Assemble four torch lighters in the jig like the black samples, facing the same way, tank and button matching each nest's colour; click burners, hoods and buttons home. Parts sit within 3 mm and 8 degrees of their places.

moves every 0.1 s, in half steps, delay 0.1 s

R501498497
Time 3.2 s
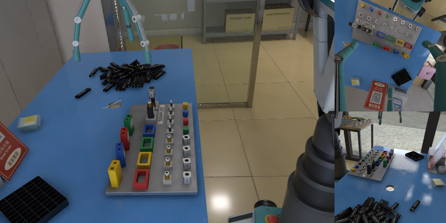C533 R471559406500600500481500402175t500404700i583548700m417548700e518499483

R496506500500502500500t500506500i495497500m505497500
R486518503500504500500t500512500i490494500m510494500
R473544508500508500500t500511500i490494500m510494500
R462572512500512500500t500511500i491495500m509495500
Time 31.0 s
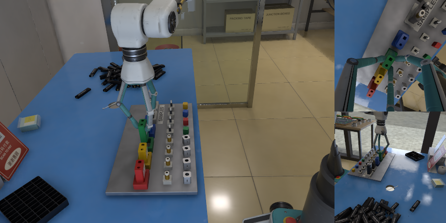C533 R480617410500600500600500496024t500481700i515510699m485509699e530529486

hold
R503498497
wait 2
R499502496
R499506496500498500500
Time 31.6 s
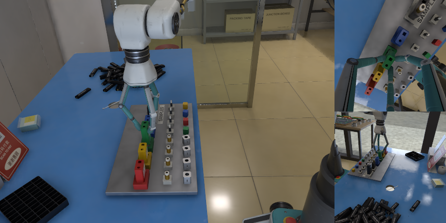C533 R481617408500600500600500496024t500481700i515510699m485509699e530529485

R499514496
R499518498
R501524497
R501526497
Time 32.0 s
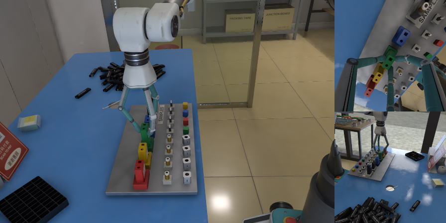C533 R481618408500600500600500497024t500481700i515510699m485509699e529530485

R503520497
hold
R501502497
hold
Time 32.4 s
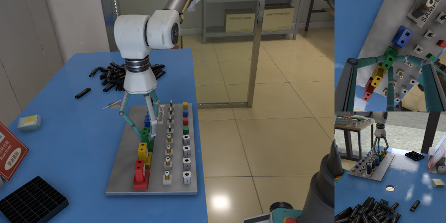C533 R481623408500600500600500497024t500481700i515510699m485509699e529532484

hold
Rt500504499i500498500m501497500
Rt500500499i500500501m500500501
Rt500499500i501500500m499500500
Rt500498500i502501499m498501499
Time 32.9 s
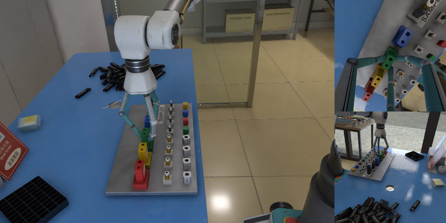C533 R481623408500600500600500497025t500480700i516510699m485510700e529532484

Rt500498500m497501499
Rt500497500i503501500m497501500
Rt500495500i505502501m494503500
Rm495502500
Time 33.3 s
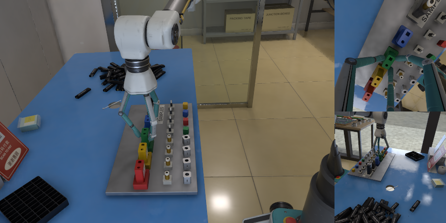C533 R481623408500600500600500497030t500477700i518511698m483511699e529532484

hold
Ri502500500
R502488499
R502466499
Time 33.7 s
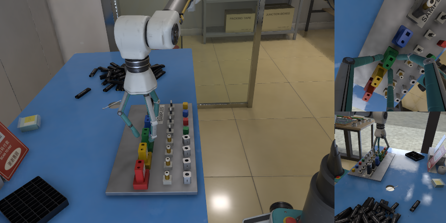C533 R481623408500600500600500497040t500473700i522513699m478513699e529532484

R514456510
R535464530
R560486552t500506499i496498500m504497500
R580506573500502500500i491495500m509495500e566498580
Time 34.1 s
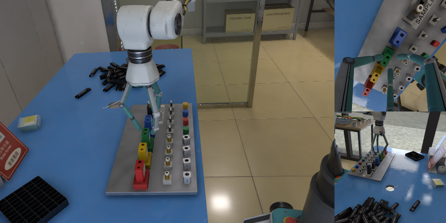C533 R484617411500600500600500497039t500474700i523513699m478513699e531530487

R583522574t500505500m504498500
R569532560t500504500i496498500m504498500
R546532538t500504500i498499500
R526522518t500501500i498499500
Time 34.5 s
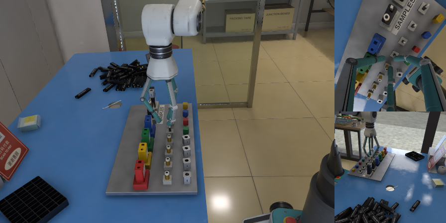C533 R496621422499600499600501496023t500481699i515508699m485509699e541530499

Rt500504499i493496498m506497498
Rt500501500i499500500m501499500
Rt500504499i496498499m505497499
Rt500500501i504502501m498501501
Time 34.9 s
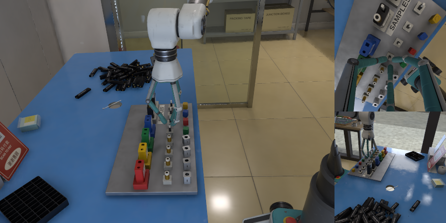C533 R498623424500600499600500496015t500484699i511506698m488507699e544532501

R499500498
R499512498500494500500
R501526497500490500500
R502532499500490500500
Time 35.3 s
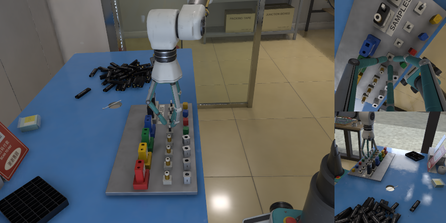C533 R498624424500600499600500498018t500484700i514508699m487508699e544532501

R504530499
R502520499
hold
hold
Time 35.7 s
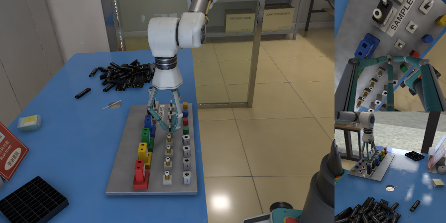C533 R498629424500600499600500501018t500484700i514508699m487508699e543535501

R501498497t500503500i498499500m502499500
Rt500505500i496498500m503498500
Rt500505500m503498500
Rt500505500i496498500m503498500
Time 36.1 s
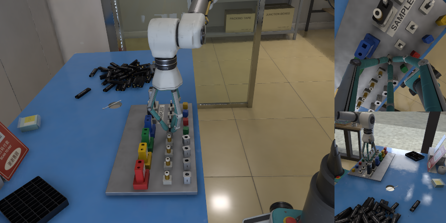C533 R498629424500600499600500501012t500488700i511506699m489506699e543535501

Rt500505500i496498500m503498500
Rt500505500m504498500
Rt500501499i499500500m501500500
Rt500505498i494497498m505497498
Ri494496497m506496497
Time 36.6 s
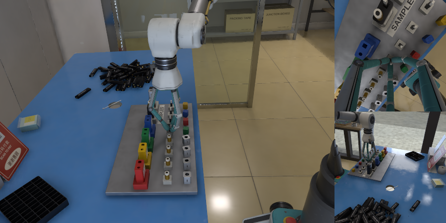C533 R498629424500600499600500501006t500492700i509505700m491505700e543535501

Rt500506498i494496497
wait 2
R501482497
R497464499
R478440504
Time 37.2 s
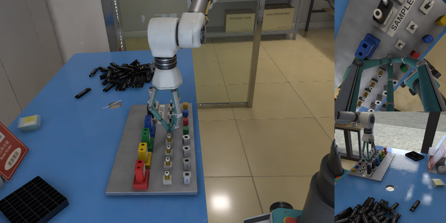C533 R498628424500600499600500501004t500493699i508504699m492504699e543535501

R453428511i494497498m506498498
R431424515t500503499i493498498e486456486
R423430516m507498498
R431452515t500502499i494498498m506498498
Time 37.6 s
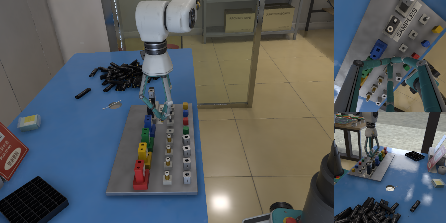C533 R490618426500600499600500501003t500494699i508504699m492504699e543530500

R447474511
R469492507t500502500m506499498
R484496502
hold
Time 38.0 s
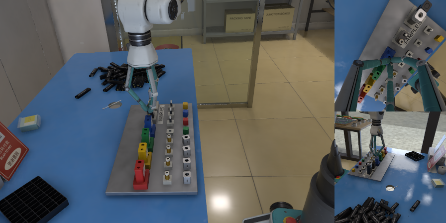C533 R482613428500600499600500501003t500494699i508504699m492504699e540526498

hold
hold
hold
R496498500501500487500t500501499i493499498m507498498
R489500500502500476500
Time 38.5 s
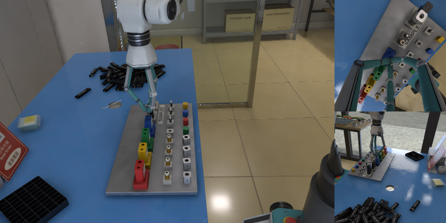C533 R481613428500600499600500501003t500494699i508504699m492505699e540526497

R490498497500500477500
R495498498t500501500i494499498m506499498
R501496497500500494500
Rm507499498
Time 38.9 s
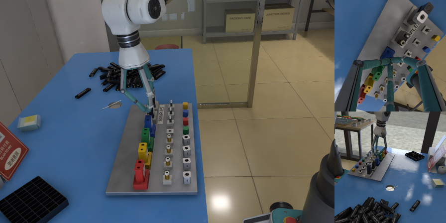C533 R480613428512599499599488501004t500494699i508505699m492505699e536527493

R501498497i493499498
hold
R502500499
R502504499i494499498m506499498
